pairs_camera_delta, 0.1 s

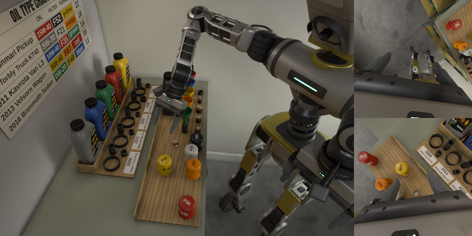R -51 30 879, -32 90 30, -81 -42 41, 72. L 277 169 485, 0 72 69, -50 -60 62, 110. Base. Camera 812, 0 -72 -69

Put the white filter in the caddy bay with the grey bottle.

R: position x=+49 y=+27 z=+6 rotation rx=+0.3 ry=-3.3 rz=-4.5 | L: position x=+0 y=+0 z=+0 | base forward=+0 left=+0 turn_left=+0.0
